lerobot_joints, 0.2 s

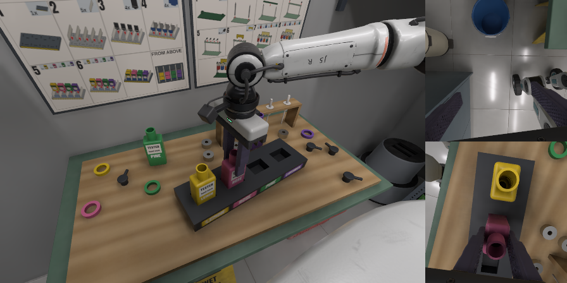R joints 118 59 -119 117 -79 80 -36, 401 -272 121, 0 0 -100, 100 -1 0, 39. L joints 126 102 -122 143 -92 97 -137, 250 360 98, 0 0 -100, 0 -100 0, 128. Torso joints 391. Base. Head -32 42. Camera 141 -44 507, 63 -40 -67, -53 -85 0
{"right_j1.pos": 118.0, "right_j2.pos": 59.0, "right_j3.pos": -118.9, "right_j4.pos": 117.1, "right_j5.pos": -79.5, "right_j6.pos": 79.8, "right_j7.pos": -36.0, "right_grip.pos": 31, "left_j1.pos": 125.8, "left_j2.pos": 101.8, "left_j3.pos": -122.3, "left_j4.pos": 142.9, "left_j5.pos": -91.8, "left_j6.pos": 97.2, "left_j7.pos": -137.0, "left_grip.pos": 100, "t1.pos": 391.2, "forward.pos": 0.0, "left.pos": 0.0, "turn_left.pos": 0.0, "pan.pos": -32.0, "tilt.pos": 41.8}

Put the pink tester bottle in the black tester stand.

{"right_j1.pos": 118.0, "right_j2.pos": 59.0, "right_j3.pos": -118.9, "right_j4.pos": 117.1, "right_j5.pos": -79.5, "right_j6.pos": 79.8, "right_j7.pos": -36.0, "right_grip.pos": 48, "left_j1.pos": 125.8, "left_j2.pos": 101.8, "left_j3.pos": -122.3, "left_j4.pos": 142.9, "left_j5.pos": -91.8, "left_j6.pos": 97.3, "left_j7.pos": -137.0, "left_grip.pos": 100, "t1.pos": 391.2, "forward.pos": -0.2, "left.pos": 0.0, "turn_left.pos": 0.0, "pan.pos": -32.0, "tilt.pos": 41.8}
